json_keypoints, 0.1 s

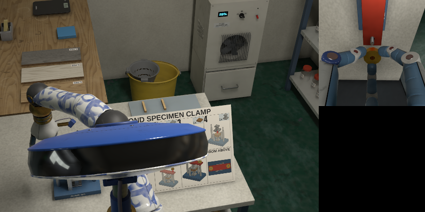R 589 98 207, 0 1 -100, -66 75 1, 25, tips 0 -19 146, 17 11 147, -19 11 146. Base. Camera -555 395 1362, 64 -42 -64, -53 -85 2
{"arm": {"points": [589.7, 96.7, 327.3, 604.4, 80.5, 207.1, 574.4, 114.6, 207.5], "thumb": [0.0, -19.4, 145.8], "index": [17.3, 11.0, 146.6], "middle": [-19.2, 11.1, 146.5]}, "base": [0.0, 0.0, 0.000]}

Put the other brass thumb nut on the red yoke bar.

{"arm": {"points": [588.6, 93.9, 327.0, 598.5, 83.6, 206.9, 578.6, 106.2, 207.1], "thumb": [-1.0, -12.2, 142.9], "index": [7.4, 6.3, 142.4], "middle": [-7.5, 5.0, 141.5]}}
